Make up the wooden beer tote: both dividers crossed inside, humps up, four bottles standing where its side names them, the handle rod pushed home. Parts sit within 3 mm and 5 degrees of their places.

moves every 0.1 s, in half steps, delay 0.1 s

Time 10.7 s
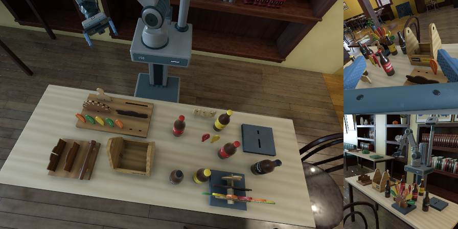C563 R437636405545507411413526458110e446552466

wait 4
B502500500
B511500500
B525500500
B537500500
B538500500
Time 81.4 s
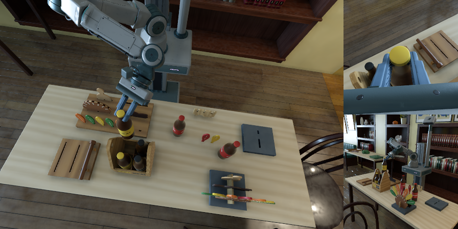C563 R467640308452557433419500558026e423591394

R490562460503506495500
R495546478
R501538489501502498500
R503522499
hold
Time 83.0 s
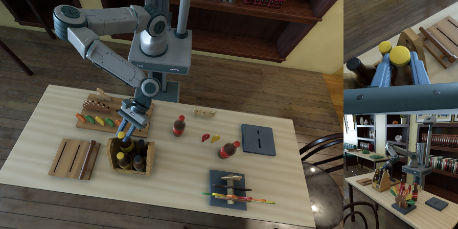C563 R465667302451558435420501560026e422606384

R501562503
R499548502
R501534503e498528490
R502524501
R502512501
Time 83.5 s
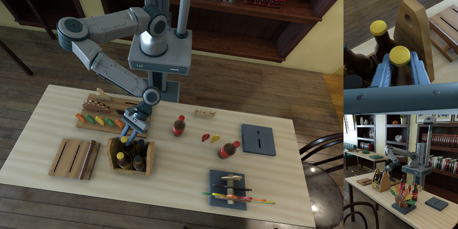C563 R465679302451558435420501560026e422614381

hold
hold
R499500502
hold
R500498500500500500500
hold
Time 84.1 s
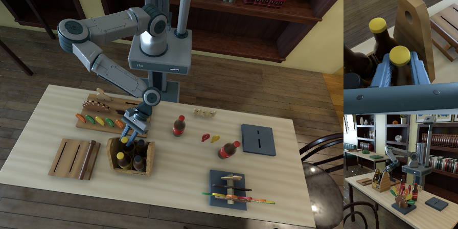C563 R465679302451558434420501560026e422614381

hold
hold
R500500500500500500510
R500500500500500500509
hold
hold
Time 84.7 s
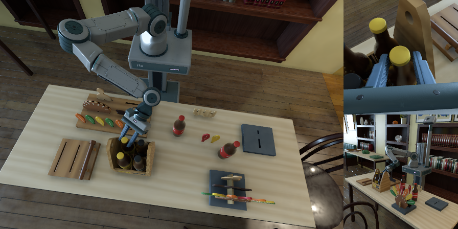C563 R465679302451558435420501560035e422614380

R502500501
R509488513
R520470532
R528444542
R529428545503500499500
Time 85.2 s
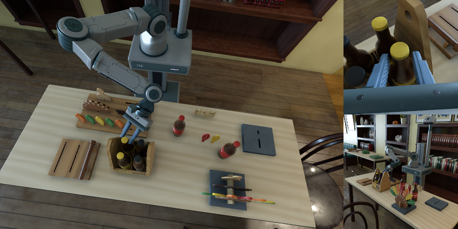C563 R468674307451558434420501560035e423610381

R501444540511494496500e480460541
R459480534523488493500e450478571
R430510526531484491500e433496588
R425520522534482490509
R432526516536482490500
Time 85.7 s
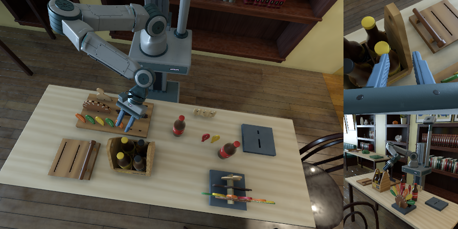C563 R459669315462572443414495551044e412604398

R431530514536482490500
R434536508537484493500e473512542
R433540506536484495500e481518526
R436546498538484496500e488522507
R437548497537484498500e494524495
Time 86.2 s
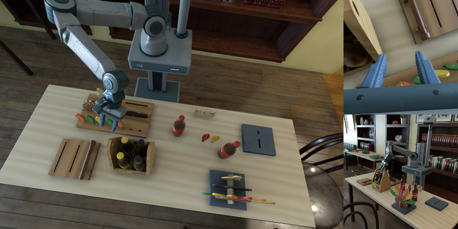C563 R443678317474589464407487535044e406607407

R439554493537484498500e501528479
R439556488538486500500e507532468
R442560483537486502500
R443562479536486504500
R450556480531488504500
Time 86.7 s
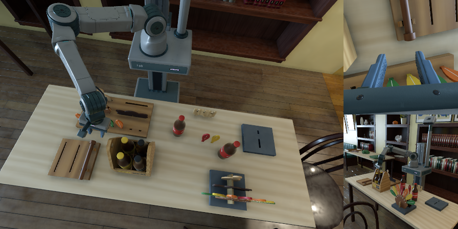C563 R428693314477597491404479517044e409615398

R460544485525492503500
R476526491514496502500
R491510496505498503500
hold
hold
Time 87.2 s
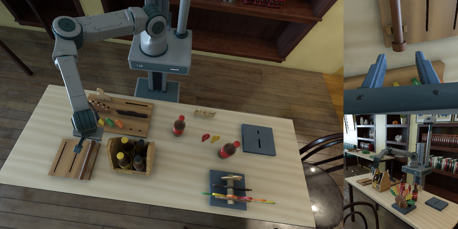C563 R422699312476597502404476511044e412619392

hold
R495520502
R490540502e495530497
R488554503
R489554504
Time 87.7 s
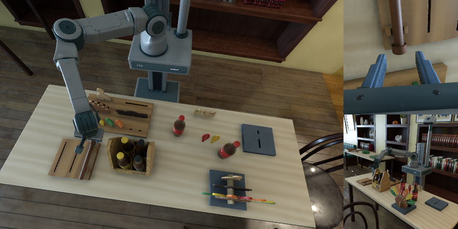C563 R421705312476597502404476511044e411623392

R491550505
R492540503
R496522500
R497506501
hold
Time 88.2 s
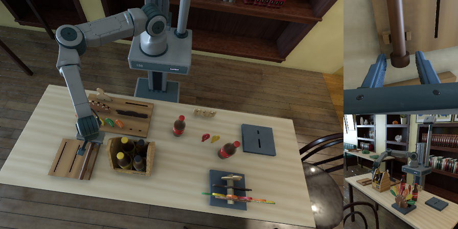C563 R419714313475597502404475511044e411628391

R500500500500500500460
R500500500500500500460
R500500500500500500471
hold
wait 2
R500472500
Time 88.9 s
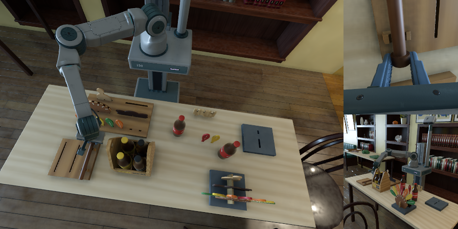C563 R419714313475597501404475511026e410628391

R498444499502496501500e499472506
R491426496500478509500e498456513
R483430494500460518500e499450515
R477430491498448523500e499442521
R476428491497444525500e495446529
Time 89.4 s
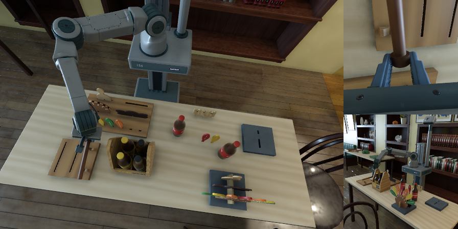C563 R416699312468595496406468493026e410617395

R477430489493442523500
R477430487491442524500
R477432487487444523500
R477434487486444520500
R478438485484444519500e481472567
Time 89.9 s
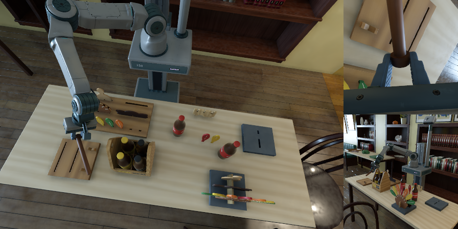C563 R411682309457585470429448454026e408604407

R478442485482442518500e479482572
R479448483481442516500e475494575
R478454485481442513500e475504575
R475474483477444511500
R470494483476444508500
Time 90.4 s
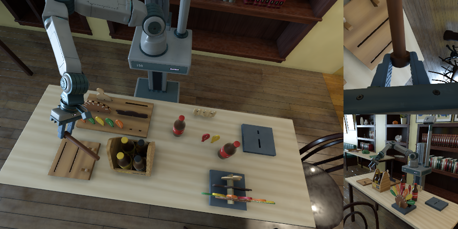C563 R405669305469572438466431436026e402603425

R473512483479450508500
R483520485482460505500e483540527
R508516488488474501500e488534512
R523508493e494518504
R524502496498496499500
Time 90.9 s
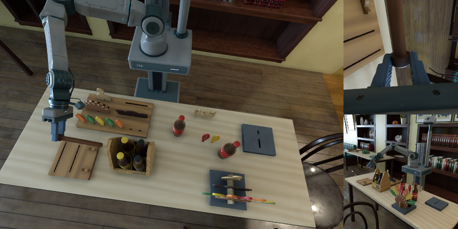C563 R402671301490560421491420440026e398611431

hold
hold
R500500500
hold
hold
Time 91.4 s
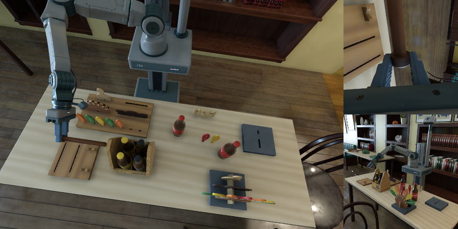C563 R404671301491560420491420441026e398611431

R502498501
R504496500
R508494497
R511494496
R511496496
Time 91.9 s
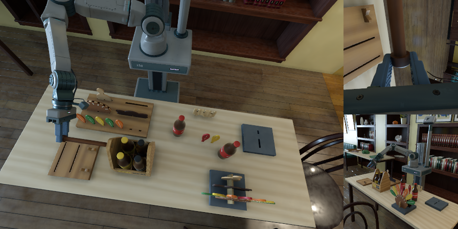C563 R405670300491560421491420441026e398610430

R512496497
R512498497
R514498498
R512500499
R512500499
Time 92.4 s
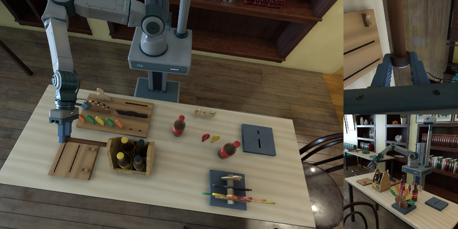C563 R408670300491560421491420441026e398611429

hold
hold
hold
R529498496e499510493
R556498494e499516484
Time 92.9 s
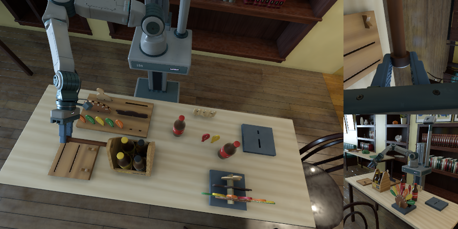C563 R410670300491560421491420440026e398611429

R579500489e500522473
R583500489e501518470
R586500488e504516464
R587498489499498497500e507512461
R588498487e510512456
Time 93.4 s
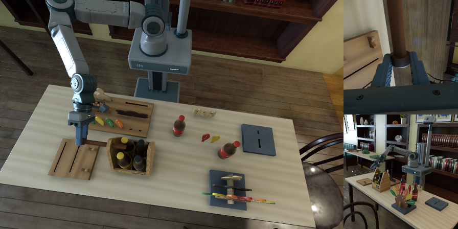C563 R429670298491560421491420440026e399615422

R585498490e510514456
R575498492e511510459
R562498492e511506463
R540498495e507506477
R520498496
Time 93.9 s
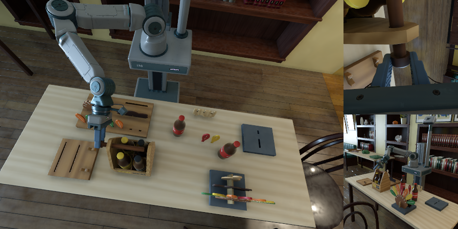C563 R444670296491560421491420440026e401617413

hold
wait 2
R504498500
R507498499499502502500
R510498498
R514498498
